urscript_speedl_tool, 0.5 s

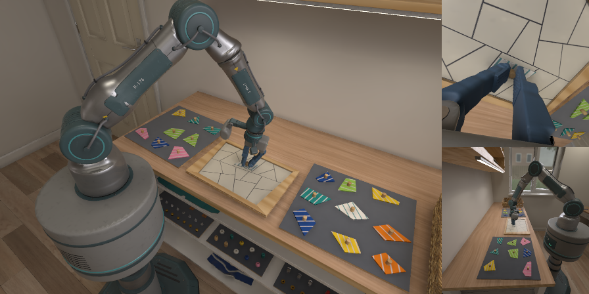R 96 712 798, -15 99 6, -93 -16 32, 12. Base. Camera 1580, 0 62 78, 100 1 0

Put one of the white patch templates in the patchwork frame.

speedl(in_tool([0.002, 0.006, -0.038, 0.07, -0.10, -0.01]), a=5)
rq_move(229)
set_base([0.000, 0.000, 0.000])
